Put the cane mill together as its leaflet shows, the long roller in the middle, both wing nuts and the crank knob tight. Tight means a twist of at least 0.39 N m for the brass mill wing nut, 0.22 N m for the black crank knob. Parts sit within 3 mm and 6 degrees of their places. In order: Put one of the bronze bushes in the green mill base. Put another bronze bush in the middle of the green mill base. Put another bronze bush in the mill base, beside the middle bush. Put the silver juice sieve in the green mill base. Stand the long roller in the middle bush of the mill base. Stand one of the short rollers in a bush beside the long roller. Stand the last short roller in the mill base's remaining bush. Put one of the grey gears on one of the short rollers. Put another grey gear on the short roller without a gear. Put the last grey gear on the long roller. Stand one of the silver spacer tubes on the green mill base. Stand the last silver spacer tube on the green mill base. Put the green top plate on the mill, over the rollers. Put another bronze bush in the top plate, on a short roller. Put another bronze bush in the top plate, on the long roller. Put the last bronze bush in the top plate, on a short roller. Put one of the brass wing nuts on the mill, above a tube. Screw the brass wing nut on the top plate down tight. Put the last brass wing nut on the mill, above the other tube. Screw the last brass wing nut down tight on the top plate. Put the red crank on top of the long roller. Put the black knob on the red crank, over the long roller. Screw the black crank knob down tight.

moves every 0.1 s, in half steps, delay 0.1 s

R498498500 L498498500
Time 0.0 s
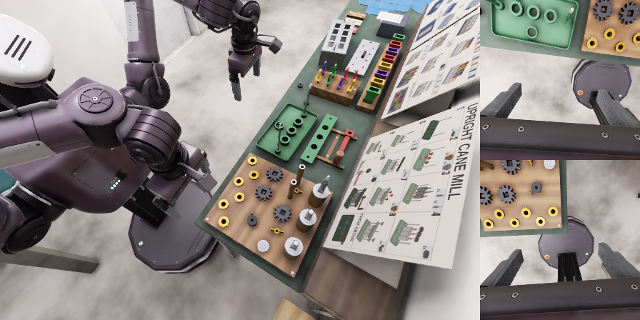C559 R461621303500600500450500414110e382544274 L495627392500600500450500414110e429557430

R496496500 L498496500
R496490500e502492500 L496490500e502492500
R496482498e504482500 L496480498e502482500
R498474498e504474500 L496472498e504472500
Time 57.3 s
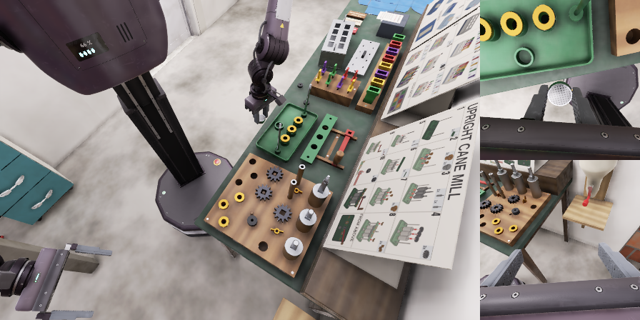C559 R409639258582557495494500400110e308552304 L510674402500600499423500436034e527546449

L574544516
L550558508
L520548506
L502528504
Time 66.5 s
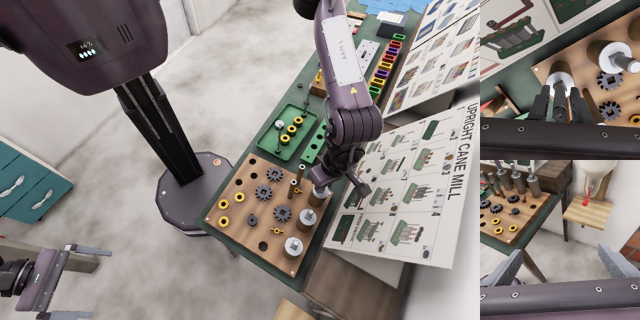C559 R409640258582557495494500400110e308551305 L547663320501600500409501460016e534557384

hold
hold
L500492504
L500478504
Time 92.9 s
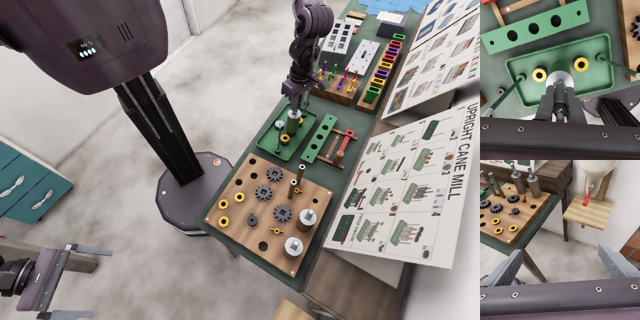C559 R409640258582557495494500400110e308552304 L537658396501600498417499444016e521545457

hold
hold
hold
L496488500
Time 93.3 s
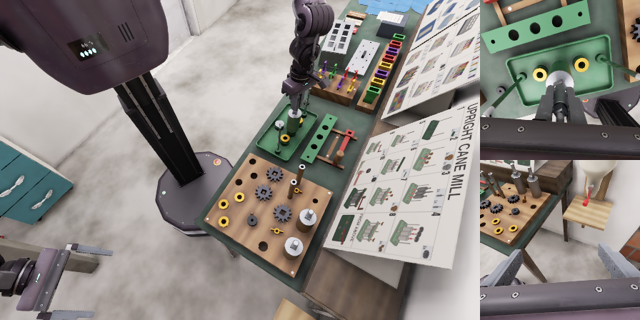C559 R410640258582557495494500400110e308551304 L537658396501600497418499442016e521545458

L494492498504500498500
L494494498
L496494500502500498500
L496492500
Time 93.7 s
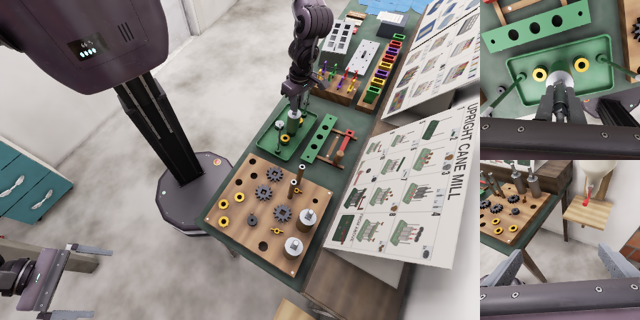C559 R410640258582557495494500400110e308551304 L537658396502600498418501442016e522545456

L496494502
L498498502
L498500502
L498502500
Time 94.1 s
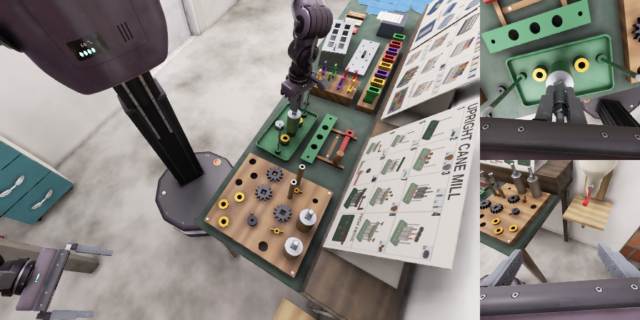C559 R409640258582557495494500400110e308551304 L537658396502600498418501442016e522545456

L498506502
L498508502500498500500
L500490502500500500500
hold
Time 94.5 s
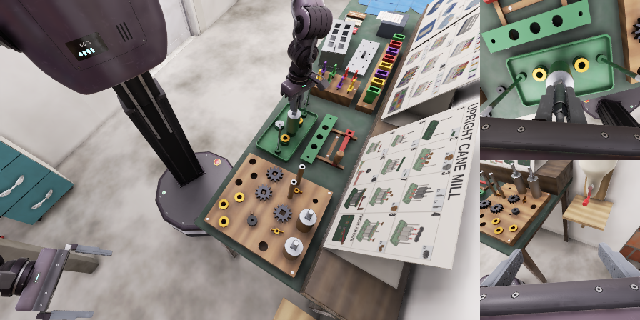C559 R409640258582557495494500400110e308552304 L536658396502600499418501442016e522545456

hold
hold
L496490500
hold
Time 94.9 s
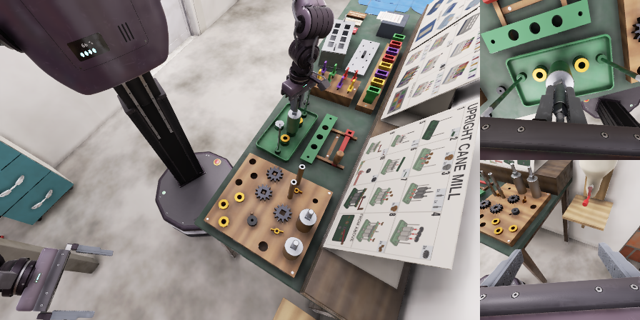C559 R409640258582557495494500400110e308551304 L537658396502600498418501442016e522545456

L498500500500498498513
hold
hold
L498500502500500500500
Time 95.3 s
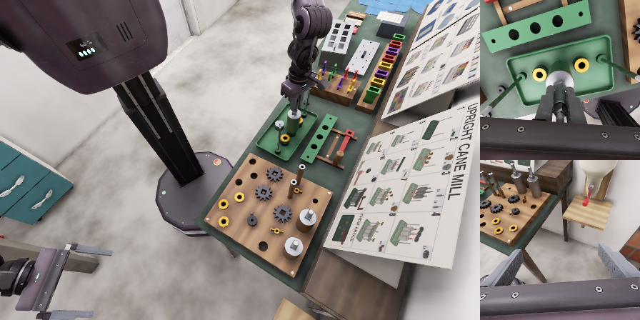C559 R409640258582557495494500400110e308551304 L536658396503600498419501442018e522545456

hold
hold
L498494502
L498478502
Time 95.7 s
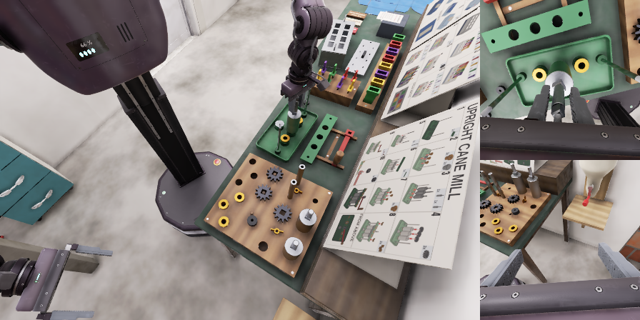C559 R409640258582557495494500400110e308552304 L536658396502600499419501442029e522545456

L498460502
L498446502
L502438496
L514446478
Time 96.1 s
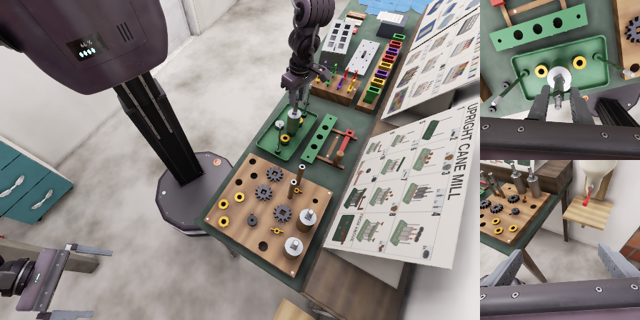C559 R409640258582557495494500400110e308552304 L537647395503600498419501442029e518544460

L522464454
L522484426500506500500
L516496406502512500500
L506500398502514500500
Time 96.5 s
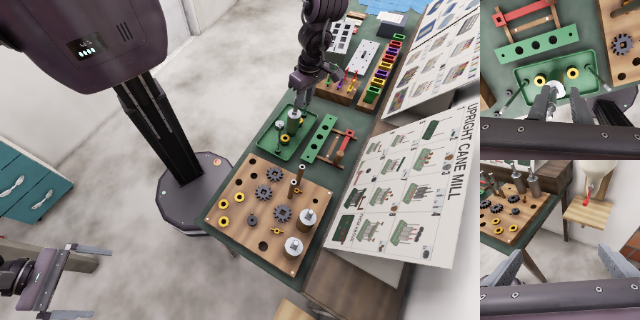C559 R409640258582557495494500400110e308552304 L541642380502600499416501445029e528546448

L496502396500516500500
L490500398500518500500
L488500400500518500500e534506396
L490500398500518500500
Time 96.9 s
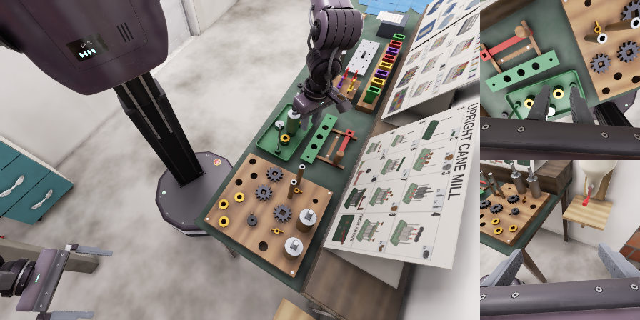C559 R409640258582557495494500400110e308551304 L540643357502600499410501457029e537549427

L490500398500518500500
L488502400500518500500
L488502398500518500500
L488502400500518500500
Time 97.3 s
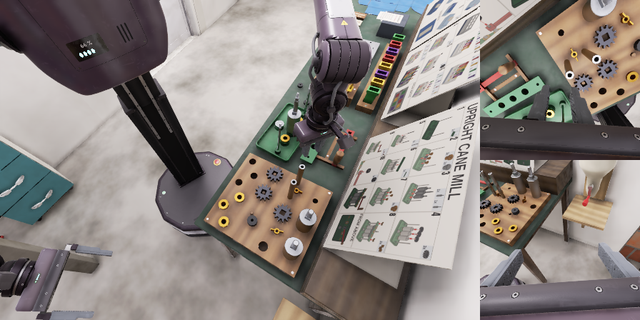C559 R409640258582557495494500400110e308551304 L538644334501600500405501470029e539551404

L488500400500518500500
L490502400500518500500e474500392
L490506400500518500500e464488390
L490518408500518500500e456494394
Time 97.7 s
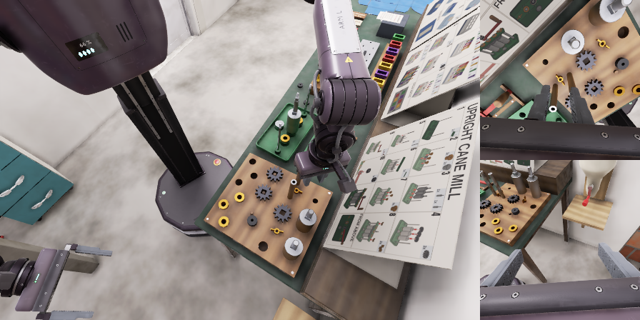C559 R409640258582557495494500400110e308551304 L536645311500600500401501483029e533550380

L492528424500514500500e452508410
L496530456498508500500e466516444
L500528486e482518476
L502516504e494514492
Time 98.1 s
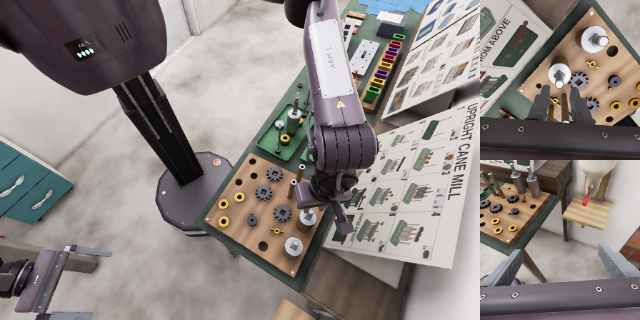C559 R409640258582557495494500400110e308551304 L534651299500600500400500490029e527553368

hold
L500498504
hold
hold
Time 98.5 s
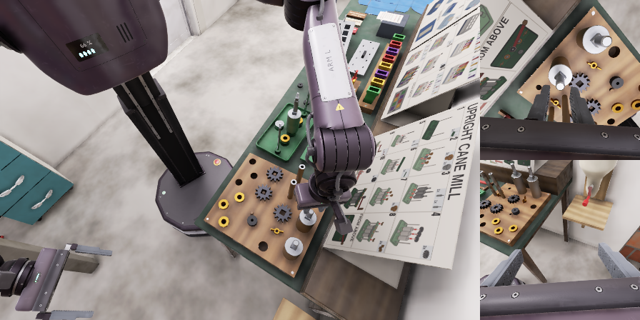C559 R409640258582557495494500400110e308551304 L534652300500600500400500490029e527553368

hold
hold
L500500506
hold
hold
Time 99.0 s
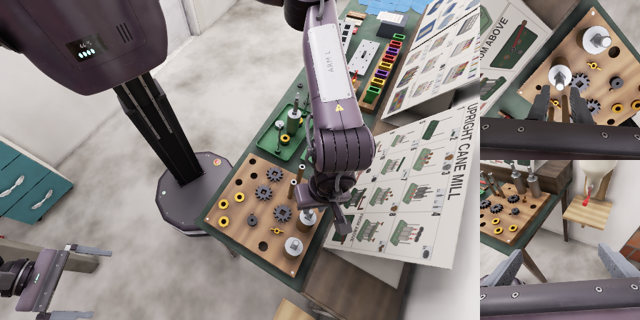C559 R409640258582557495494500400110e308551304 L534652300500600500400500490029e527553368

L500500502
L500510502500502500500
L502524502
L502540502
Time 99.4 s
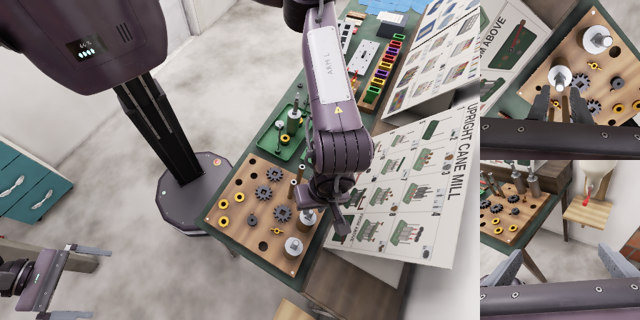C559 R409640258582557495494500400110e308551304 L535655300500600500400500491029e526555367

L500550502
L500542504
L498526504
L500512504
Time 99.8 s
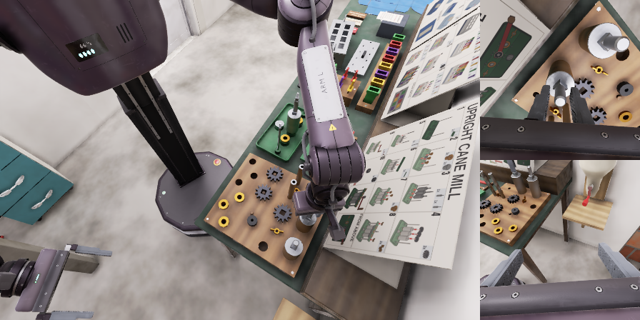C559 R409640258582557495494500400110e308551304 L535664300500600500400500491029e524560365

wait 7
L500498504500500500478
hold
L500498502
hold
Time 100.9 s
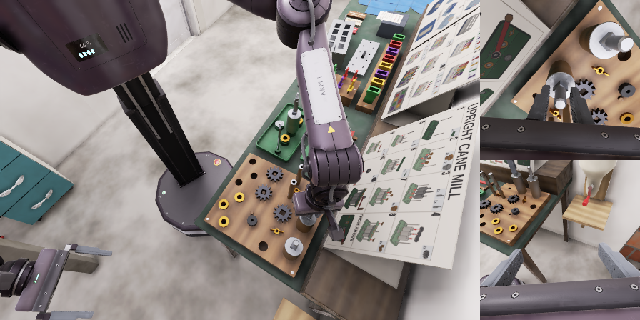C559 R409640258582557495494500400110e308551304 L535664300501600500400501491029e524560365

hold
L502498504
L502492504
L502480504
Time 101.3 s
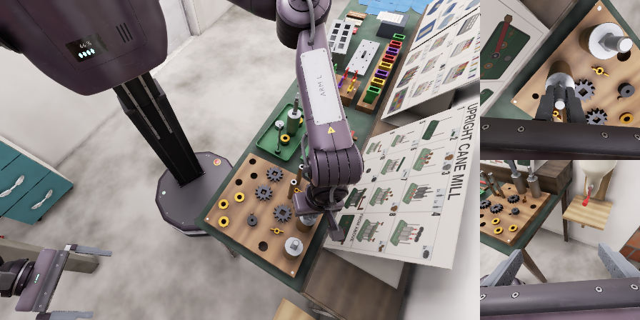C559 R409640258582557495494500400110e308551304 L535664300500600500400500491016e524560365

L502462504
L500442502
L502422508
L510416518
